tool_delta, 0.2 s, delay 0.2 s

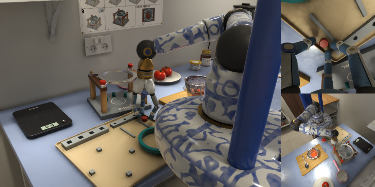R 13 493 891, -5 100 -8, -86 0 51, 29, tips 0 -40 147, 12 7 147, -13 7 147. Base. Camera 526, 1 42 91, 100 -1 0

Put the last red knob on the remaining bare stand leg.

R499500511500500500499t500500500i500500500m500500500 B500500500
